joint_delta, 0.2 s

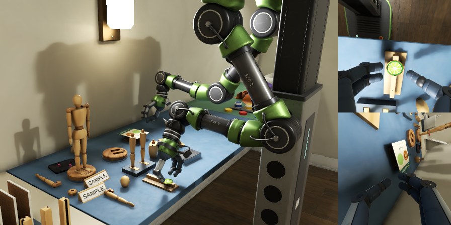R joints 2 25 74 16 -103 -81, 615 -95 74, 4 82 -57, 16 56 82, 14, tips 0 -16 146, 12 15 147, -12 15 147. L joints 2 -42 138 -40 -92 -95, 201 296 33, 0 0 -100, 0 100 0, 43, tips 0 31 130, 12 -30 131, -12 -29 131. Torso joints 624. Base. Camera -389 1140 594, 55 -78 -29, -81 -58 3

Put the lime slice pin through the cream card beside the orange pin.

R500500500500500500499t500499499i500500500m500500500 L497499480500516514501t500501500i500501500m500500500 B500500500
